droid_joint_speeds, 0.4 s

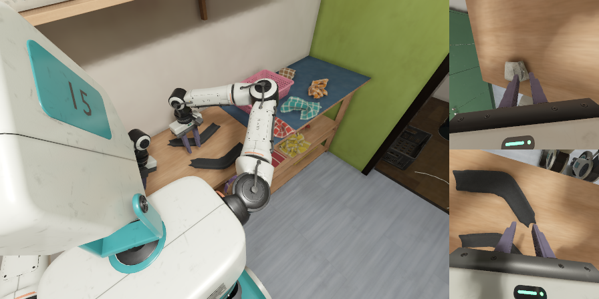R joints 115 53 -116 99 -76 82 -143, 470 -290 110, 0 0 -100, -9 100 0, 40. L joints 101 -9 -109 69 106 -102 85, 424 13 79, -9 45 -89, 16 -88 -46, 26. Torso joints 302. Base. Camera -134 -81 773, 56 -35 -75, -60 -79 -9

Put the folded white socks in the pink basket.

[0.00, 0.00, 0.00, 0.00, 0.00, 0.00, 0.00, 0.68, 0.19, 0.56, 0.20, 0.69, 0.00, 0.36, -0.01, 0.61, 0.000, 0.000, 0.000, 0.000]
